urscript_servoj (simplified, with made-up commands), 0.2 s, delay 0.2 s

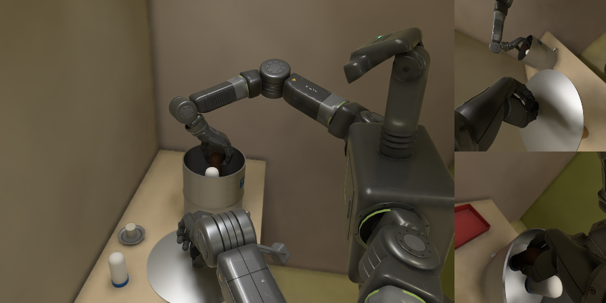R joints 111 34 -113 78 114 -113 -166, 478 -273 212, 0 1 -100, -90 -44 0, 34, tips 18 23 124, 20 72 125, 3 72 126, -12 66 121, -27 68 110. L joints 107 79 -83 132 104 -55 -30, 393 204 308, 34 -1 -94, -20 98 -8, 18, tips 14 -32 124, 21 -64 125, 4 -66 125, -12 -60 122, -28 -63 110. Torso joints 208. Base. Camera 255 658 854, 17 -83 -54, -97 -22 4
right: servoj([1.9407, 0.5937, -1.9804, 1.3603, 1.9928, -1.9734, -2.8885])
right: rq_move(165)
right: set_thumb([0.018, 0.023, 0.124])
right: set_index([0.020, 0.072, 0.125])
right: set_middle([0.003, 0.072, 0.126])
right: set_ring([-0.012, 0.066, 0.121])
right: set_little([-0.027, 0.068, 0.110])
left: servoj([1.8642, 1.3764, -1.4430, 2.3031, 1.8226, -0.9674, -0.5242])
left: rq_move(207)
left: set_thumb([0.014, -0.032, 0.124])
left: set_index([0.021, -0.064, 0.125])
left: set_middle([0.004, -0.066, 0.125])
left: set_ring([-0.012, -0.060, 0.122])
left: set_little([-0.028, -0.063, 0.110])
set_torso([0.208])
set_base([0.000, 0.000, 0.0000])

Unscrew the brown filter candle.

right: servoj([1.9417, 0.5945, -1.9848, 1.3719, 1.9878, -1.9682, -2.8832])
right: rq_move(201)
right: set_thumb([0.018, 0.028, 0.123])
right: set_index([0.020, 0.069, 0.124])
right: set_middle([0.003, 0.070, 0.125])
left: servoj([1.8625, 1.3786, -1.4441, 2.3052, 1.8221, -0.9656, -0.5249])
left: rq_move(246)
left: set_thumb([0.015, -0.043, 0.121])
left: set_index([0.021, -0.054, 0.123])
left: set_middle([0.004, -0.064, 0.124])
set_base([0.000, 0.000, -0.0001])
